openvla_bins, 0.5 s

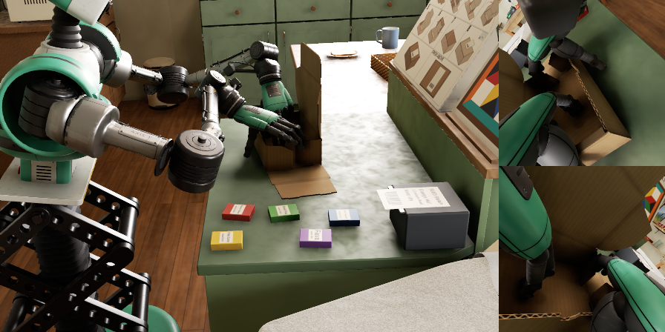R 64 -35 1362, 30 90 32, 89 -15 -42, 96, tips 15 -29 113, 21 122 114, 4 122 114, -13 123 111, -29 119 91. L 67 -83 1486, 13 86 49, -16 -47 87, 96, tips 14 13 122, 24 -100 125, 6 -100 125, -10 -40 66, -22 -39 59. Base. Camera 567, -5 -91 -42

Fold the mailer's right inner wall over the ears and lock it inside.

128 128 128 128 125 127 255 128 128 128 128 128 128 128 128 129 128 128 128 128 128 128 128 129 129 128 128 128 216 129 125 129 128 130 129 128 129 129 128 128 128 128 128 128 128 128 128
